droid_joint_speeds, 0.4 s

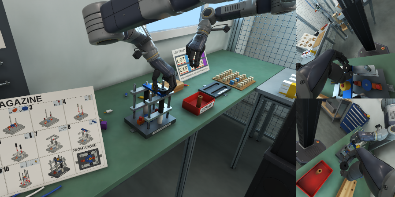R joints 64 74 -107 81 115 -71 -95, 407 -249 254, -1 0 -100, -24 97 1, 22, tips 15 29 124, 25 67 125, 5 64 125, -10 43 56, -22 42 50. L joints 12 64 -99 62 108 -78 -107, 382 -2 198, 0 0 -100, 88 48 0, 29, tips 22 -25 124, 23 -69 125, 6 -68 125, -10 -43 56, -22 -42 51. Torso joints 808. Base. Camera -126 557 608, 62 -58 -52, -66 -75 5

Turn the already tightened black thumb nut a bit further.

[-0.32, -0.04, 0.05, -0.07, -0.03, 0.02, 0.04, 0.92, 0.000, 0.000, 0.000, 0.000, 0.000, 0.000, 0.000, 0.000, 0.000, 0.000, 0.000, 0.000, 0.000, 0.000, 0.000, 0.03, 0.04, 0.02, 0.07, 0.01, -0.03, 0.05, 0.58, -0.013, 0.008, 0.000, 0.000, -0.007, 0.000, 0.000, -0.010, 0.000, 0.000, 0.003, 0.013, 0.002, 0.004, 0.011, 0.002, 0.000, 0.000, 0.000]
